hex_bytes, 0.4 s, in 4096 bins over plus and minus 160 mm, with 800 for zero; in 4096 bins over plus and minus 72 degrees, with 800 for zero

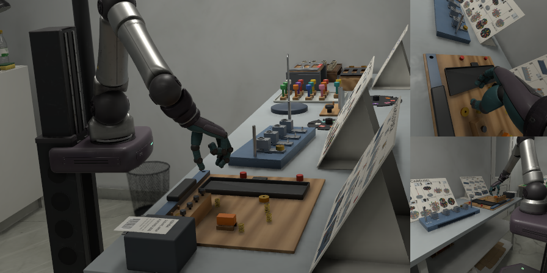R -15 469 1528, 0 100 0, 90 0 43, 35, tips 15 22 124, 24 72 125, 6 72 125, -10 40 66, -21 39 59. Base. Camera 568, -2 25 97, 100 6 0

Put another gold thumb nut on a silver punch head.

779713A7C8007FF7EDA38800800800800800800800800800800800800800800800800800800
